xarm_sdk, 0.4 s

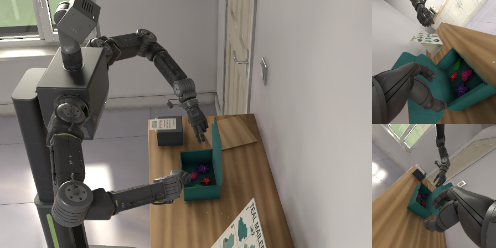R 408 -199 200, 17 28 -94, 4 96 29, 36, tips 13 15 104, 17 64 105, 4 63 105, -11 64 102, -23 66 92. L 456 154 147, 27 -9 -96, -30 94 -17, 56, tips 13 -5 105, 20 -74 105, 5 -74 105, -8 -34 56, -18 -33 50. Base. Camera 548 -1411 1397, -7 79 -60, 100 8 -2
right.set_servo_cartesian([407.6, -199.0, 200.3, 162.9, 8.5, 175.1])
right.set_gripper_position(380)
right.move_thumb(12.5, 15.0, 104.3)
right.move_index(17.5, 63.8, 105.1)
right.move_middle(3.5, 63.4, 105.1)
right.move_ring(-10.6, 64.0, 102.4)
right.move_little(-22.9, 65.9, 92.1)
left.set_servo_cartesian([456.3, 153.9, 146.5, -170.0, 12.9, -160.1])
left.set_gripper_position(594)
left.move_thumb(12.7, -4.9, 104.7)
left.move_index(19.6, -73.9, 105.3)
left.move_middle(5.2, -73.7, 105.0)
left.move_ring(-8.1, -34.1, 55.6)
left.move_little(-18.0, -33.0, 49.7)
base.move(0.0, 0.0, 0.0)

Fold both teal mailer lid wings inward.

right.set_servo_cartesian([463.9, -124.2, 197.7, 159.3, 15.0, 190.8])
right.set_gripper_position(386)
right.move_thumb(12.1, 14.2, 105.1)
right.move_index(17.4, 63.3, 104.6)
right.move_middle(3.6, 62.7, 104.6)
right.move_ring(-10.5, 63.4, 102.4)
right.move_little(-22.8, 66.0, 92.1)
left.set_servo_cartesian([447.4, 186.5, 177.3, -162.4, 15.4, -173.4])
left.move_thumb(12.8, -5.0, 104.7)
left.move_index(19.6, -74.5, 105.8)
left.move_middle(5.2, -73.8, 105.0)
left.move_ring(-8.1, -34.1, 55.7)
left.move_little(-18.3, -33.3, 49.3)
